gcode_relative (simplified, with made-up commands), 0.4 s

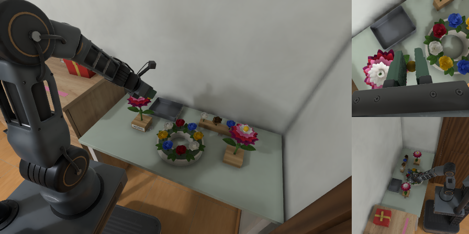R 484 -90 250, 57 -39 -72, -53 -85 4, 18. Camera -111 -340 720, 71 16 -69, 26 -96 5

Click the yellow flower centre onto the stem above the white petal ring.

G91 G1 X24.4 Y57.6 Z-5.3 A1.1 B-2.0 C1.7 S0.0
